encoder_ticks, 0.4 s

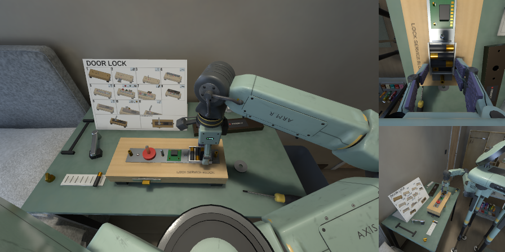R joints 56 101 -65 140 -64 97 -22, 493 80 121, 0 0 -100, 94 35 0, 58. Torso joints 606. Base. Head 22 48. Camera 229 29 534, 62 25 -74, 37 -93 0
2686,3193,1310,3640,1322,3156,1794,58,606,0,0,2048,2298,2595

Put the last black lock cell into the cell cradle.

2623,3230,1391,3599,1403,3192,1708,58,606,0,0,2048,2296,2594
